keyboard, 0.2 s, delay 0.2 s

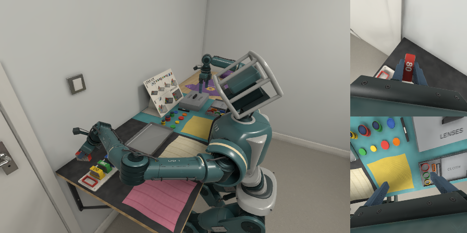R 216 478 1196, 0 100 0, 47 0 88, 110. L -440 610 644, -64 76 6, 10 1 99, 23. Base. Camera 716, 1 51 86, 100 -2 0

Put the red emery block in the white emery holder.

L> d17 f3 s30 e8 x23
